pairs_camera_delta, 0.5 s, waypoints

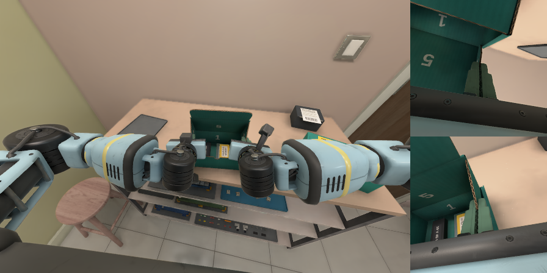R 142 15 490, 15 -32 93, 98 17 -10, 2. L -49 5 503, 5 -34 94, -100 1 5, 2. Base. Head 6 44. Camera 479, 0 -72 -70

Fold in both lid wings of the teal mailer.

R: position x=-2 y=+22 z=+8 rotation rx=+12.1 ry=+1.2 rz=-1.3 grip=-2 | L: position x=-1 y=+23 z=+9 rotation rx=+11.6 ry=+1.2 rz=-0.7 grip=-2 | base forward=+0 left=+0 turn_left=+0.0 | head pan=+0.0 tilt=-0.1
